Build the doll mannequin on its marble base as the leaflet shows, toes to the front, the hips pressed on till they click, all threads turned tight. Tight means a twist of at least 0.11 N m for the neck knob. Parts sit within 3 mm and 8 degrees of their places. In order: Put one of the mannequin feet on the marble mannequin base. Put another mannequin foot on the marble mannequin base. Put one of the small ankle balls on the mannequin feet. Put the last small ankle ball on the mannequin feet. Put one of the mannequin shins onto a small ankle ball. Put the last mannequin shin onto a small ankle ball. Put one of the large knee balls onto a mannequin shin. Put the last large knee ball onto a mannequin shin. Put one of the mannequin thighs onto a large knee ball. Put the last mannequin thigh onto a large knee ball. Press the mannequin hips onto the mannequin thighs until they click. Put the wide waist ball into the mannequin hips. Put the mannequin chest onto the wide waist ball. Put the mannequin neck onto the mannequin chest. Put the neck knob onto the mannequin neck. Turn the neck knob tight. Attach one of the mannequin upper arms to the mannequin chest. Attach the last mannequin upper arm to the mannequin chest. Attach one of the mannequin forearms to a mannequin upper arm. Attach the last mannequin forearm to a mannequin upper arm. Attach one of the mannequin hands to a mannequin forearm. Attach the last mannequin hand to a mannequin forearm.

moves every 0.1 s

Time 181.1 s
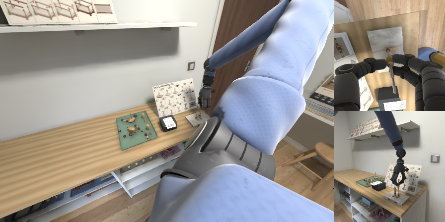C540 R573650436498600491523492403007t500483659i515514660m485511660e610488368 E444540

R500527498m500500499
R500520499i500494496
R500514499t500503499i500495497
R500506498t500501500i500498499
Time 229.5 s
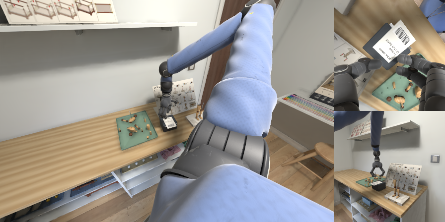C540 R497649412499600499458499409031t500472659i515526660m485526660e586502394 E444540

R472506491501499500500
R472507491
R473507491500499500500
R474506491
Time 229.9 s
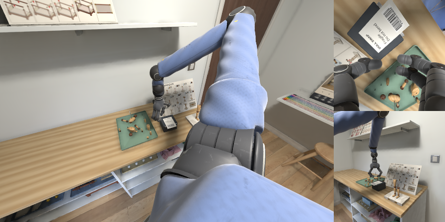C540 R484653409500600500459500409031t500472659i515526660m485526660e575507401 E444540

R473506491500499501500e462487507
R470509490501499501500e445472504
R466510489e445482506
R466511489500499501500
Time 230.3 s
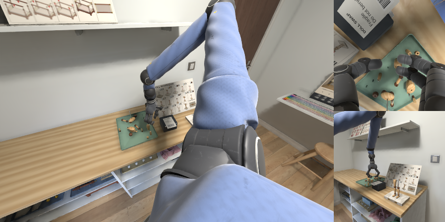C540 R471658405501600500460501408031t500472659i515526660m485526660e551498404 E444540

R473513491
R481512494
R491506496
hold
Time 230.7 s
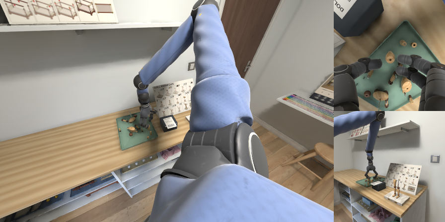C540 R462663402500600500461500408031t500472659i515526660m485526660e540500406 E444540

hold
hold
R500509500
R500520500
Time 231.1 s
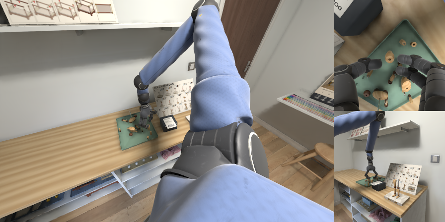C540 R462665402500600500461500408031t500472659i515526660m485526660e539501407 E444540

R501523500
R500518500
R501509499
hold
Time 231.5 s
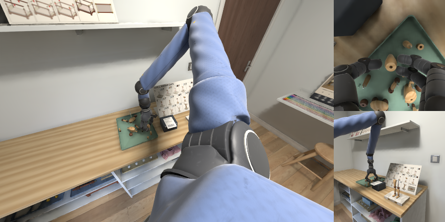C540 R462673403500600500461500408031t500472659i515526660m485526660e536506409 E444540

hold
R500498498t500506500i500496500m500496500
Rt500507500i500495500m500495500
Ri500495500m500495500
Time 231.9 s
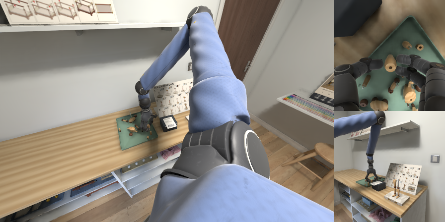C540 R462673402500600500461500408026t500475659i515524660m485524660e536506409 E444540

Rt500503500i500495500m500495500
Rt500502500i500495500m500495500
Rt500497500i500499500m500495500
Rt500499499i500499499m500500499
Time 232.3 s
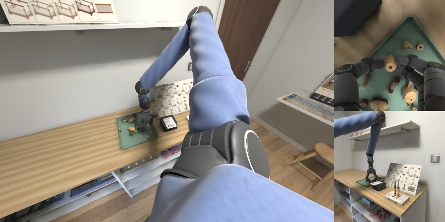C540 R462673402500600500461500408018t500478659i515520661m485518660e536506409 E444540

Rt500502498i500498499m500500499
Rt500504498i500498499m500500499
hold
Rt500503499i500497499m500498499
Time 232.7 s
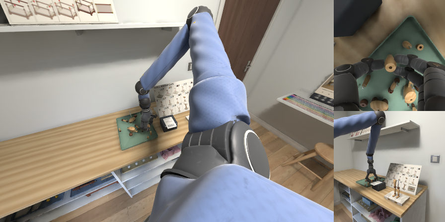C540 R462673402500600500461500408018t500479658i515519660m485519660e536506409 E444540

Rm500497499
Rt500503499
R500496499
R500487499i500496499
R501476499
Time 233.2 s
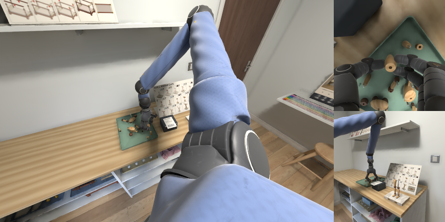C540 R462671402499600500461500408017t500479658i515519660m485518660e537505408 E444540

R508466501500498500500e530493494
R515459503500497500500t500504498i500496498m500497499e540492491
R522464505500496500500t500505498e540491489
R527474507500494499500e537495490
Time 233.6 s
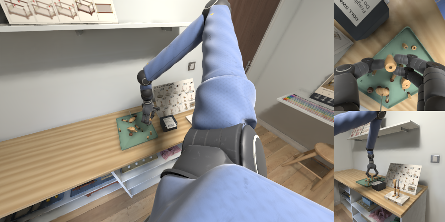C540 R468655404498600500465499406016t500479658i515519660m485518660e553499404 E444540

R530481508500494499500i500495498
R531483508500494499500m500496499e533495488
R533484508500493499500e521480483
R535485509500492498500e520477482
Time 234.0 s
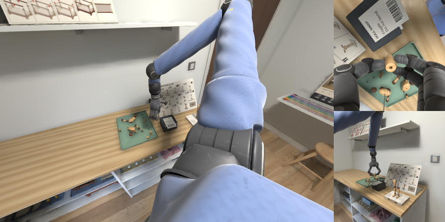C540 R481648408498600499474499403016t500480658i515519660m485518660e568495397 E444540

R536484510501492499500e526485482
R538486510500492499500
R540486510500491499500
R541486511500490499500
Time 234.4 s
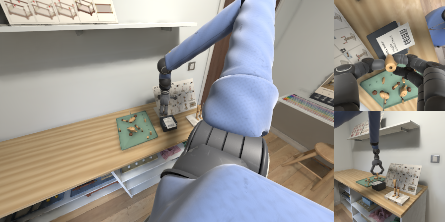C540 R498642413499600499488499401016t500480658i515519660m485518660e582488388 E444540

R546483513500488499500e521480475
R551481514501486499500e519474470
R555480514501485499500e518474469
R557480515500485499500e516477470
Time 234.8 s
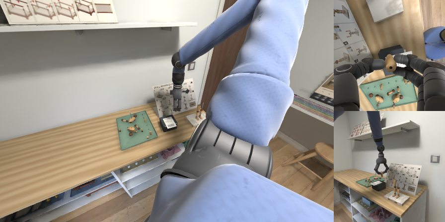C540 R520635420499600500508500400016t500480658i515519660m485518660e591477375 E444540

R558481516500486499500e513479472
R557481516500487499500e511481474
R557481515500487499500e509483477
R557481515500488499500e506485480
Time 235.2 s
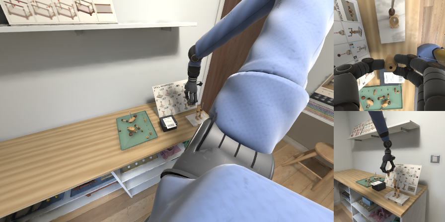C540 R545628428500600499529499404016t500480658i515519660m485518660e597467361 E444540

R556483515500490499500e505489483
R553486514501492499500e504493488
R541493511501495499500
R527498507500497500500
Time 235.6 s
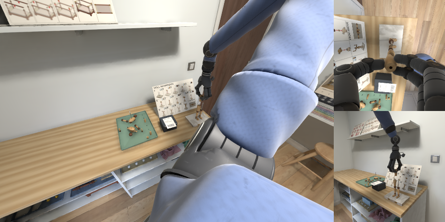C540 R567623435500600499541500409016t500480658i515519660m485518660e599463354 E444540

R513500503t500504499i500495497m500496498
hold
hold
R499498498501500499500
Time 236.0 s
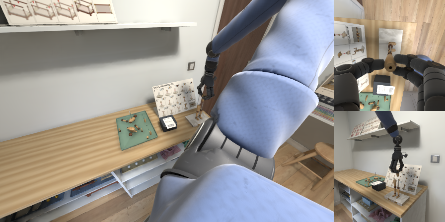C540 R570623436500600499542499409016t500479658i515519660m485517660e600463354 E444540

hold
hold
R505503500499500500500
R508507500497500500500
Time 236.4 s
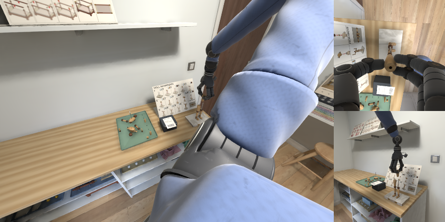C540 R571624436500600499542499409016t500479658i515519660m485517660e599463355 E444540

R506507500
R502505500
R500504498
R500503497
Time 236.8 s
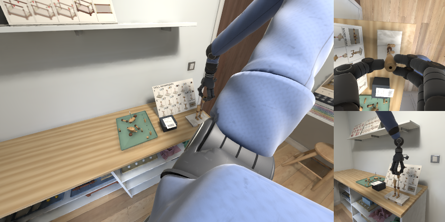C540 R572627436500600497542497409016t500479658i515519660m485517660e599465357 E444540

R500502498
R500501499
R501501499
R500501499
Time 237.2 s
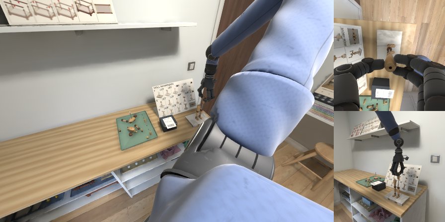C540 R573628436500600497542497409016t500479658i515519660m485517660e599466358 E444540

R500500498
hold
hold
hold
